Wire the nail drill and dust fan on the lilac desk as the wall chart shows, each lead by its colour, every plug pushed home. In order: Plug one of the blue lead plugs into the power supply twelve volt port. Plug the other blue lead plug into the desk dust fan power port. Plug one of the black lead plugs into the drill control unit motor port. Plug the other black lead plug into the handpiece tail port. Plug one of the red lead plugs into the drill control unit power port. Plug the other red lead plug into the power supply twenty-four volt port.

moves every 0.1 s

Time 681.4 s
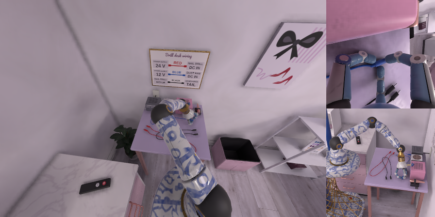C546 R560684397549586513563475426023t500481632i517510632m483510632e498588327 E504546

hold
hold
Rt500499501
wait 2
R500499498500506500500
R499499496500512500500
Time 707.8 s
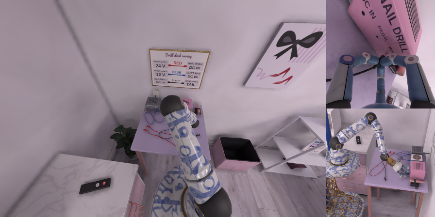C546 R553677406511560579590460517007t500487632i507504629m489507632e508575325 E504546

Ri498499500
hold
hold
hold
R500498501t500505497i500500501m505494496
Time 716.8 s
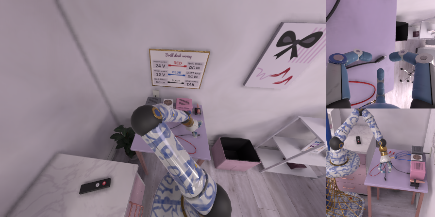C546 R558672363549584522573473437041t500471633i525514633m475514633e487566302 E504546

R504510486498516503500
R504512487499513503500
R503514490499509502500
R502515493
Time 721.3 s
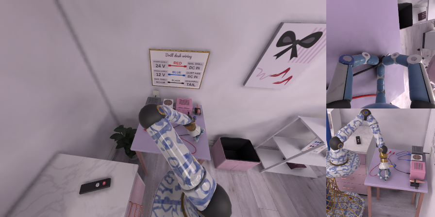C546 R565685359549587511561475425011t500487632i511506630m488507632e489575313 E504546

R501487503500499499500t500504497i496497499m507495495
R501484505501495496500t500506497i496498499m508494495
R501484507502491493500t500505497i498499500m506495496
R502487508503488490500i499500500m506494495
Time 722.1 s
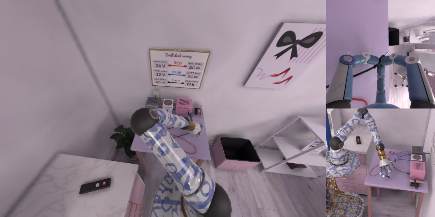C546 R566675366560573533574466442008t500487632i509505631m489507633e484574307 E504546

R504496511506484491500
R505497512506483492500m506492494
R505497513506482493500t500506496i499499500m507492493
R505498515506482495500t500507495i498499499m507491492
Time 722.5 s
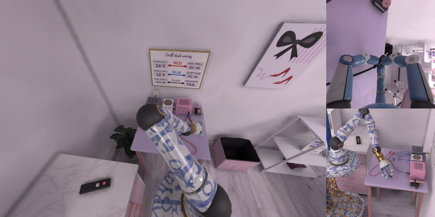C546 R568673371557562553582460458008t500487632i509505631m489507633e490571310 E504546

R505499516505481496500m508491492e526497519
R505500517503481498500e529498520
R506501517502480499500i499499500e534497521
R507501518501480500500m508491492e538497520
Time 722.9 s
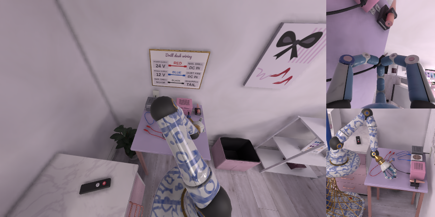C546 R570673379543557570589458480008t500487632i509505630m489507632e502569318 E504546

R507502519500480501500e539498518
R507503519498480502500e540498516
R508504520497481502500e538500514
R508505523497483502500i500500501e534503513
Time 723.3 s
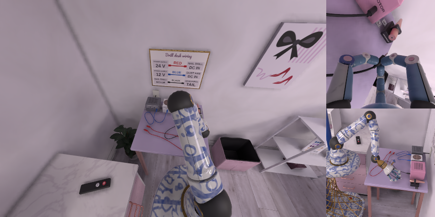C546 R571674388521558578591459506008t500487632i509505631m489506632e517569325 E504546

R508507525497487501500
R506508523498493500500
R505506518
R503503509
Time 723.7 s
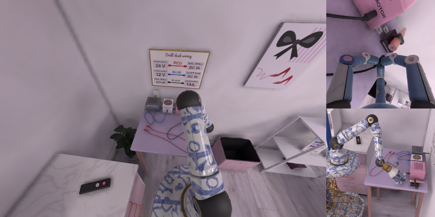C546 R573677397511560579590460518008t500487632i509505631m489507632e524572329 E504546

R501501503t500506495i501500501m507492493
Rt500505496m505493494
Ri502501501
Rm506493494
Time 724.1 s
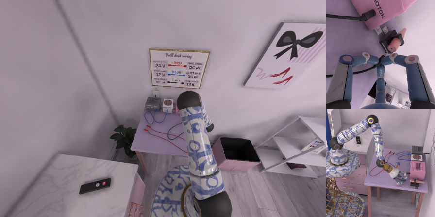C546 R574677398511560579590460518009t500486632i509505631m488507632e524573329 E504546

R500499501t500506496
R500498503
R500498504
R500498503
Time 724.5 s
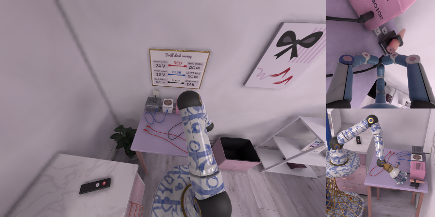C546 R574677399511560579590460518009t500487632i510505631m489507632e525572329 E504546

R500497503
R500497504501500501500
R500498504
R500498504
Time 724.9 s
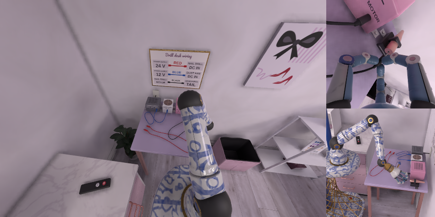C546 R573676401511560579590460517009t500487632i510505631m489507632e525572329 E504546

R500499503
R501500501
R502501501
hold
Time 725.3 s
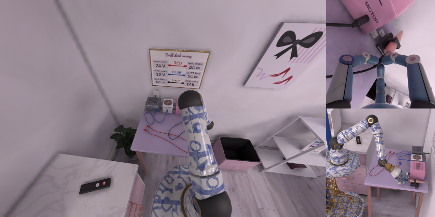C546 R574676402511560579590460517009t500487632i510505631m489507632e526572329 E504546

R501501501
hold
R501500501
R501500502
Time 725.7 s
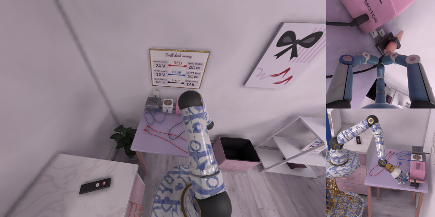C546 R574676402511560579590460517009t500487632i510505631m489507632e526573330 E504546

R501501502
hold
R501500501
R501500501
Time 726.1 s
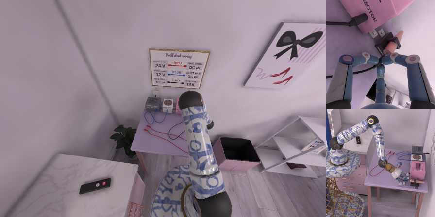C546 R575677403511560579590460517009t500487632i510505631m488507632e526573330 E504546

R501501502
R500500500i499500501m507492494
Ri496499498m507493494
hold
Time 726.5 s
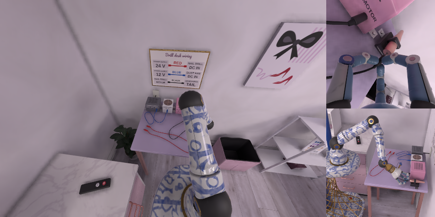C546 R575677403511560579590460517009t500487632i510505632m488506632e526573330 E504546

hold
hold
hold
R500497500t500505497i500499501m506494495
R500495501500499500500
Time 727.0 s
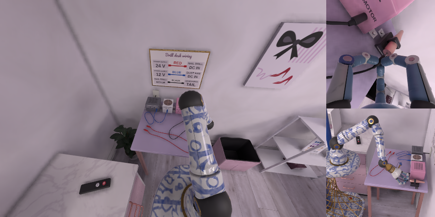C546 R575676403511560579590460517008t500487632i508505630m488506632e526573330 E504546

R500495502503499499500
R501496504506500499500t500506496i497498497m507494494
R501497506505500499500i496498496m508493494
R501497508504500499500t500507495i496498496m509493493
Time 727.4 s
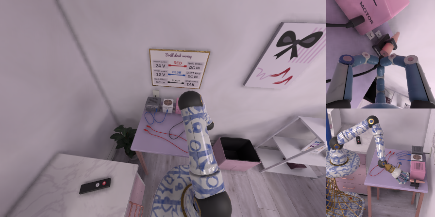C546 R575675404511556582590459516006t500486632i506503629m488507632e526574330 E504546

R501499506502500500500m508493493
Ri500500501m508492493
hold
hold
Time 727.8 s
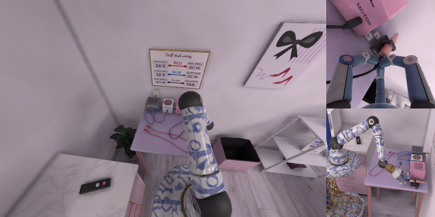C546 R575675405511555583590458515006t500486632i506503628m488506632e526574331 E504546

R500499501t500504498i499500500m504496497
R500499500t500501500i500500499m501500500
R500500499t500499500m499500500
R500501498501500500500t500498500i502501500m499501500
R499502496506500499500t500497499i503501500m498501499
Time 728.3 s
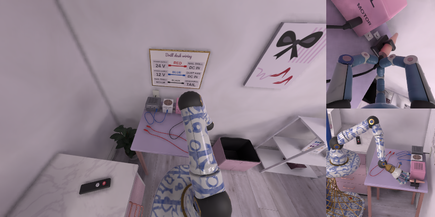C546 R575675404511554583590458515008t500485633i506503628m487507633e526574331 E504546

R498503494512500498500t500497499i503502500m497501499
R498503494515500497500t500497500i503502500m497501500e492526512
R498503495515500497500t500499500i505503502e494529512
R499503497516500498500t500500501i506504504e498530512
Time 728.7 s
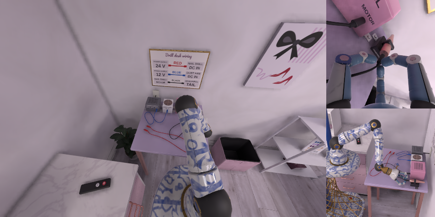C546 R574675402513537592588453507015t500482632i510505628m484508632e524583335 E504546

R500503498515500498500t500503501i502501505m502499501
R500502500510500498500t500505500i499500503m504498500
Rt500506500i497498501m504498500
R500500501501500500500t500505500i496498500m505498500
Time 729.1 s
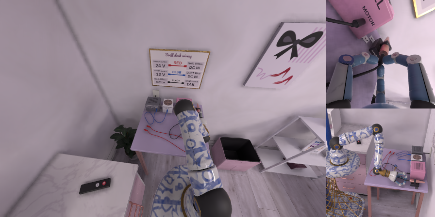C546 R574675402513524596587451500011t500486632i511506633m487507633e524591338 E504546

Rt500504500i496498500m504498500
R500500502t500504500i496498500m500501500
Rt500502499i497498498m503498498
R501499504t500504497i495497496m506497496
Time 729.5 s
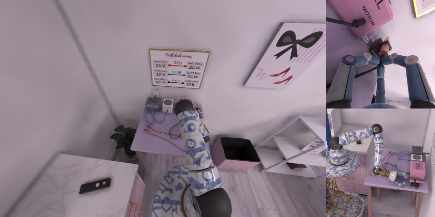C546 R574675402513524596587451500007t500490633i509506633m488507633e524591338 E504546

R501499505
R501499507
R501499508
R502499510
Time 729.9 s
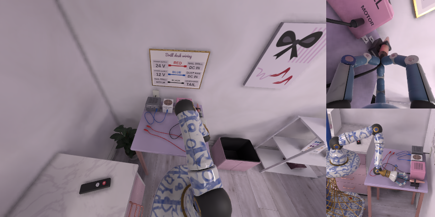C546 R574675403513524596587451500007t500489632i509505632m488506632e524591338 E504546

R502499511
R502500511
R501499510
hold
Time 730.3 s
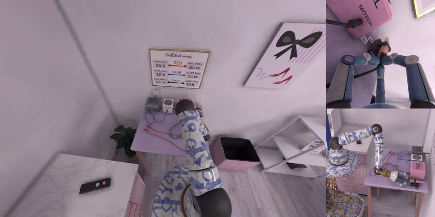C546 R575675405514524596587451500007t500489631i509505632m488506631e525591339 E504546

R501499509
R501499506
R500499503
R500499502
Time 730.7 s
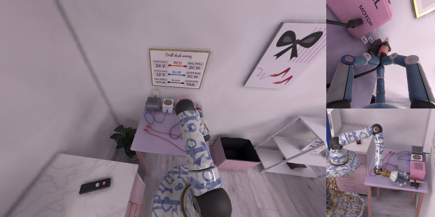C546 R575675404513524596587451500007t500489631i509505632m488506632e525591338 E504546

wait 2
R500500501
R500500499
R500500498
Ri495497496m506496497
Ri494496496m507496496
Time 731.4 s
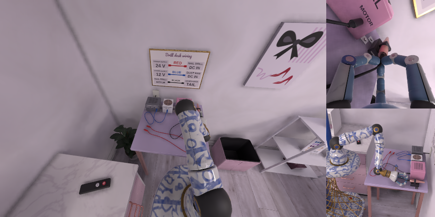C546 R575675404513524596587451500006t500490633i509505633m489506633e525591338 E504546

Rt500505497i493496495m508495495
hold
R500499500t500502498i496498497m504497496
Rt500495500i503502499m498501499
Rt500491501i508504500m494503500
Rt500491500i509505501m493504500
Rt500495500
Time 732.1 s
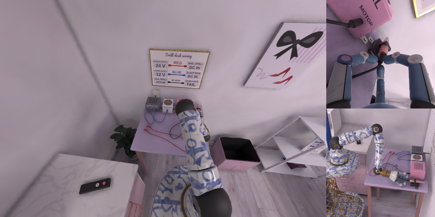C546 R575675404513524596587451500019t500482633i515508632m485509633e525590338 E504546

Rm498501500
Ri501501500
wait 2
R499499499
R499499497
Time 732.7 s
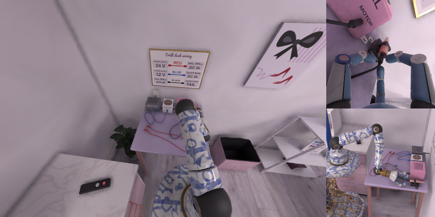C546 R574675403513524596587451500024t500480633i518510633m483510632e525590338 E504546

R499498495e497501500
R499497492e496499499
R497495488t500497500i502501500m498502500
R491489483499498500500t500492500i507504500m493504500
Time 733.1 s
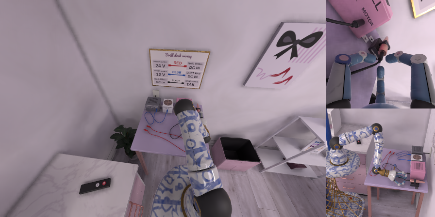C546 R574674400513524596587451500025t500479633i518510633m482510633e523589337 E504546

R483483480497494500500t500492500i507504500m493504500
R474483480493490501500
R468487484491487501500e489473485
R466490487490485500500t500499500e489475484
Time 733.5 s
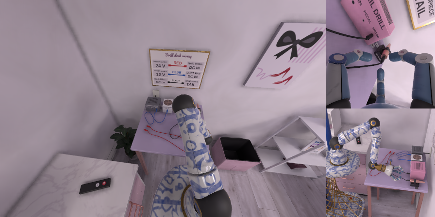C546 R563668392501532595587452515040t500472633i525514633m476514633e520579332 E504546

R464493489490484500500e490478484
R462495490490484499500e490478483
R460496492490484498500e489479482
R458497493490484498500e488480481
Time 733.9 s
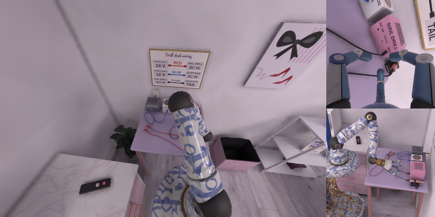C546 R547666387481545587579455541041t500471633i525514633m475514633e515569325 E504546

R456498493490484498500e487481480
R455499493490484497500e487482480
R453500494490484496500e487483480
R453501494491485496500e488486480
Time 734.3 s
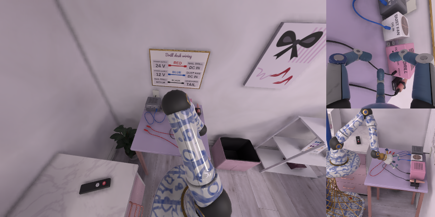C546 R527666384465558574565459563041t500471633i525514633m475514633e509562316 E504546

R453502495491485496500e488489482
R453502496491484495500e489491484
R454503496491484494500e489493486
R455505496492485494500e489496489
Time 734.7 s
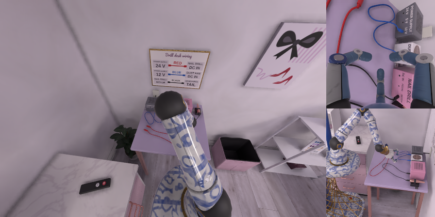C546 R506667381455569556546464581041t500471633i525514633m475514633e504558309 E504546

R456505497492485494500e489499491
R458505498493485493500e489502494
R461506498494485492500e488505496
R463507498494485492500e486508498
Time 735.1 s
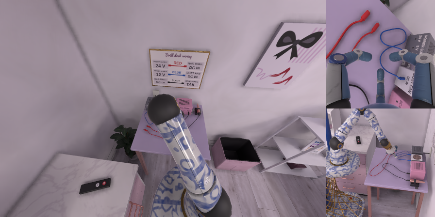C546 R488670380453579539523469592041t500471633i525514633m475514633e499559306 E504546

R464509499494485493500
R466511499495487494500
R470513499497490495500
R479513499498495497500
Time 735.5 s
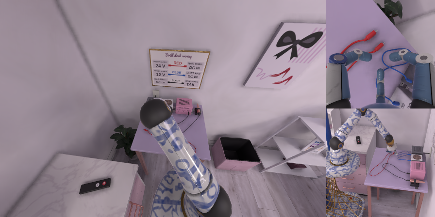C546 R474675379455586524502474597041t500471633i525514633m475514633e493564307 E504546

R487512499499498499500
R495508499
hold
hold
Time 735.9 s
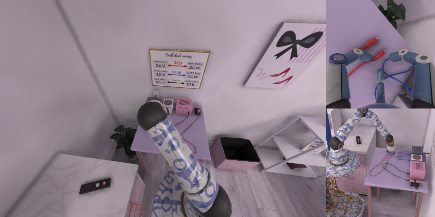C546 R470679378455587522500475597041t500471633i525514633m475514633e491567307 E504546

hold
Rt500504500i497498500m502499500
R501501499t500506500i495497500m504498500
R501503498500499500500m504498500
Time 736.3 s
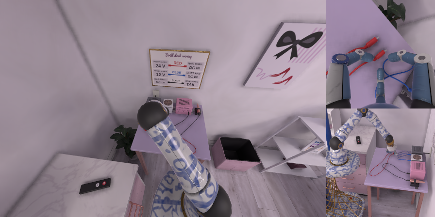C546 R471679378455587522500475597034t500475633i522513633m478513633e491567307 E504546

R502504498t500504500i495497500m504498500
R502504498501499499500m504498500
R501504498t500503500m503498500
R500505499500499500500t500500499i498499499m502499499
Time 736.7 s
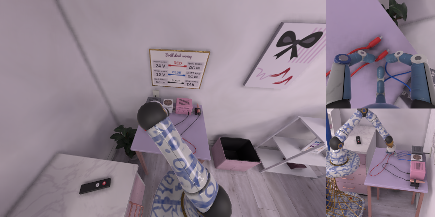C546 R471681377455587522499474597026t500479633i518510633m482511633e490568308 E504546

R501505500t500503498i494497497m505497497
R501504500t500499500i499499500m501499500
R501504500t500502500i497498499m503498499
R501504500t500500501i503501501m498501501
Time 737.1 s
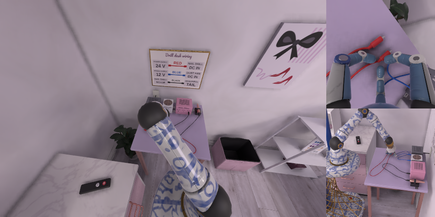C546 R471683377455587522498475597020t500480632i515508632m485509631e490569309 E504546

R501504501m498501501
R501504501
R501503501
R500500500
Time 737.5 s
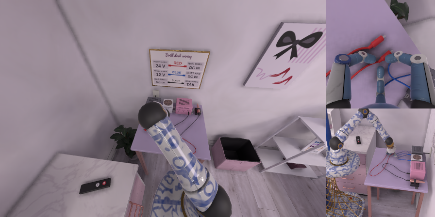C546 R472684377455587522498475597023t500480632i518510632m483510632e490570310 E504546

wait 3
Rt500499501
hold
R499500500
R496499502
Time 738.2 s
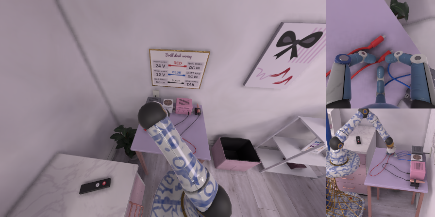C546 R471684377455587522498475597024t500480632i518510632m483510632e490570310 E504546

R492499504t500499501
R491500504
R491500504t500504500i497499500m503499500
R494502503t500505499i496498500m504498500
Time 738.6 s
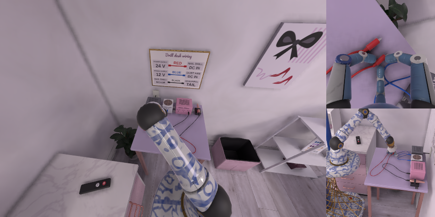C546 R468684379455587522498475597021t500482633i516509632m484509632e489571310 E504546

R498503501t500505499i496498500m504498500
R500503500t500504500i496498500m504497500
Ri496498500m504498500
Rt500498500m504498500
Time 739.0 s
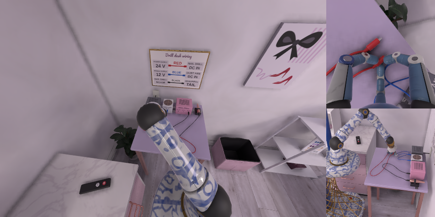C546 R467684379455587522498475597013t500486633i513508632m488507633e489571310 E504546

R500503500t500499500i498499500m501500500
Rt500503498i497498498m503498497
Rt500506497i494497496m506496495
Rt500507497i492495495m508495494
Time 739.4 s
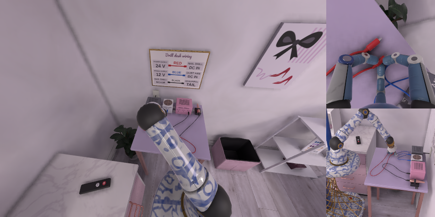C546 R467684379455587522498475597010t500486632i511506630m489507632e489571310 E504546

Rt500506497
R501501501t500506497m508494494
R502495501
R505487501501500501500t500506496i497499500
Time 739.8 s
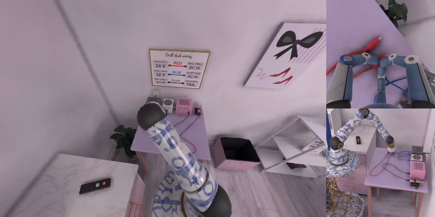C546 R468683379455587522498475597006t500487632i506503627m490508632e489571310 E504546

R512480502502502504500t500506497i499500501m507494495
R519479502504505507500t500505498i500501503m505494496
R524483503506508510500
R525487503507510512500t500504497e517490504
